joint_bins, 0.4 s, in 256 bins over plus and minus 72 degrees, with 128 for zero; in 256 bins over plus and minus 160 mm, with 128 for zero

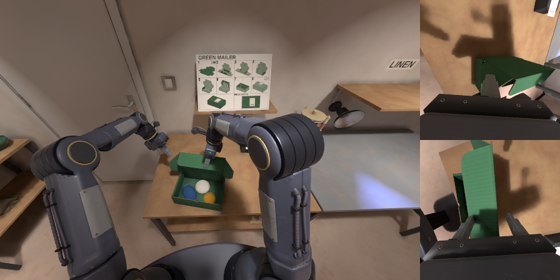R joints -46 38 -39 90 16 58 -68, 496 -58 240, 6 20 -98, 95 -30 -1, 74. L joints 2 47 5 63 5 78 -16, 571 134 218, -14 -48 -87, -25 -83 50, 0. Torso joints 487. Base. Camera 57 -10 767, 73 -10 -68, -13 -99 0

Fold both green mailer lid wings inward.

131 117 113 133 138 138 152 128 128 128 128 128 128 128 128 0 128 128 128 128
